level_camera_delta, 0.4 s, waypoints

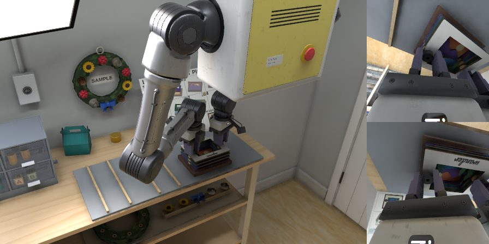R 156 715 1072, 0 100 0, -66 0 -75, 24. L 39 718 1008, 0 100 0, 66 0 75, 24. Base. Camera 814, 1 51 86, 100 -1 0

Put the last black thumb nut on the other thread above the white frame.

R500504500500501500476 L500500500500500500476 B500500501
